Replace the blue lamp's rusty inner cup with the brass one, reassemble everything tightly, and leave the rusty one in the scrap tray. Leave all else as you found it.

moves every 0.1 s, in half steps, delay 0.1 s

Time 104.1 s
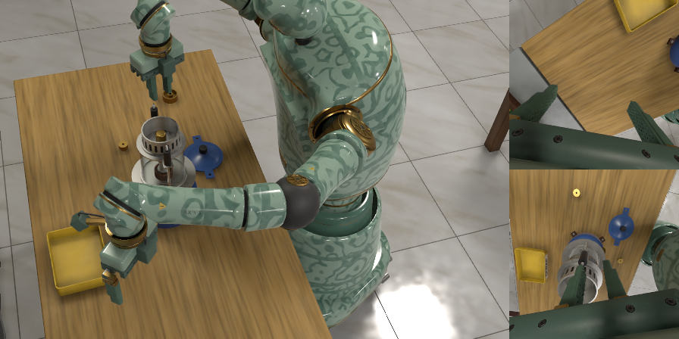C549 R459763532501600500575499566028e458719604 L458768418500600500542500591110e529726430

R493552495
R500546500
R502532500
R502518500
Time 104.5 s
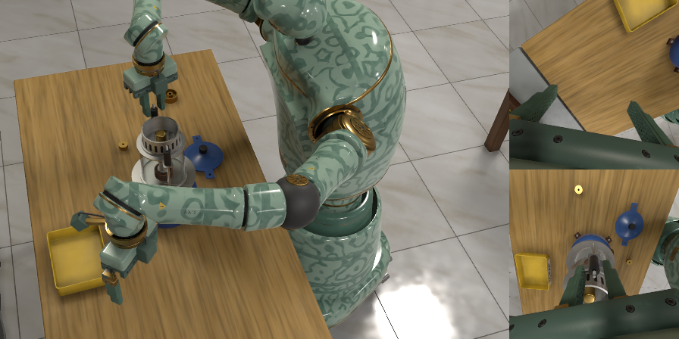C549 R457773530500600500578500563028e456725602 L458768418500600500542500591110e529726430

hold
hold
R502498502500500500472
hold
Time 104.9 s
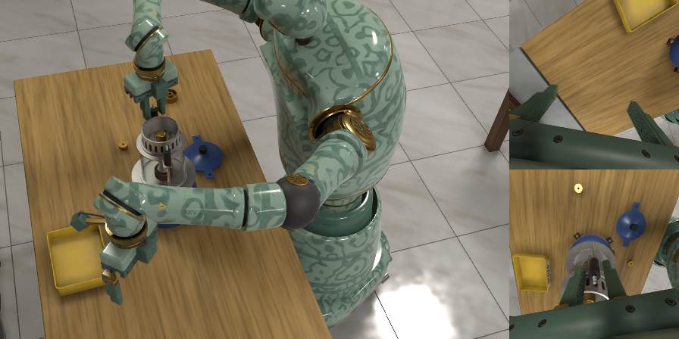C549 R457775530500600500578500563028e455726602 L458768418500600501542500591110e529726430

hold
hold
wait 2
R502478500
R502454500
